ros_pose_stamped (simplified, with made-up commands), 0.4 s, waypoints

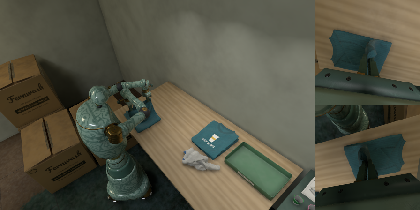R 322 160 210, -1 1 -100, -5 100 1, 5. L 517 167 206, -1 2 -100, 5 -100 -2, 6. Base. Camera -9 -1190 1428, 31 68 -67, 84 -53 -14
right_pose: {position: {x: 0.3219, y: 0.1600, z: 0.2098}, orientation: {x: 0.024, y: -1.000, z: -0.007, w: 0.005}}
right_gripper: {position: 0.0051}
left_pose: {position: {x: 0.5171, y: 0.1669, z: 0.2064}, orientation: {x: -1.000, y: -0.023, z: 0.005, w: 0.011}}
left_gripper: {position: 0.0058}
base: {forward: 0.0000, left: 0.0000, turn_left: 0.000}

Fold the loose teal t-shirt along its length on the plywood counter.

right_pose: {position: {x: 0.3205, y: 0.1816, z: 0.1878}, orientation: {x: 0.024, y: -1.000, z: -0.003, w: 0.002}}
right_gripper: {position: 0.0060}
left_pose: {position: {x: 0.5161, y: 0.1884, z: 0.1846}, orientation: {x: -1.000, y: -0.022, z: 0.004, w: 0.002}}
left_gripper: {position: 0.0063}
base: {forward: 0.0000, left: 0.0001, turn_left: 0.000}
